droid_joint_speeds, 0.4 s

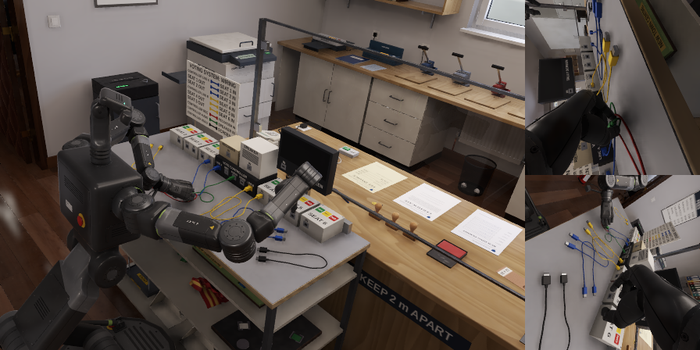R joints 102 69 -76 76 122 -87 -83, 503 -400 1072, 34 0 -94, 0 100 0, 21, tips 15 22 124, 15 72 125, 7 44 75, -10 40 66, -21 39 59. L joints 98 31 -121 138 9 -83 48, 421 83 883, 68 37 -63, -48 88 0, 0, tips 14 -37 124, 16 -58 125, 6 -44 65, -10 -42 58, -21 -41 53. Torso joints 251. Base. Camera -513 -1277 1941, 62 62 -49, 74 -67 9

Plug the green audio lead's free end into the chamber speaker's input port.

[0.00, 0.00, 0.00, 0.00, 0.00, 0.00, 0.00, 0.79, 0.000, 0.000, 0.000, 0.000, 0.000, 0.000, 0.000, 0.000, 0.000, 0.000, 0.000, 0.000, 0.000, 0.000, 0.000, 0.12, 0.03, 0.08, 0.06, 0.16, 0.01, -0.04, 1.00, -0.003, 0.020, 0.008, -0.004, -0.019, 0.008, 0.000, 0.000, -0.004, 0.000, -0.002, -0.002, -0.002, -0.003, -0.002, 0.001, 0.000, 0.000, 0.000]
